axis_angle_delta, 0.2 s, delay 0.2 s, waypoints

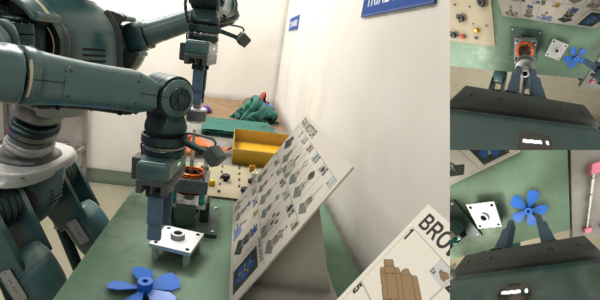R 361 -300 125, 1 1 -100, 1 -100 -1, 43. L 347 -19 292, 0 0 -100, -1 -100 0, 17. Base. Camera 520 -864 421, -12 96 -27, 98 15 11

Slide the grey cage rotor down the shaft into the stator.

right position: 0.0 0.0 0.0; rotation: -0.54 0.62 -0.58 0.8
left position: 0.5 0.1 -2.5; rotation: -0.85 0.50 0.14 0.2; gripper: 0.0
base: 0.0 0.0 0.0
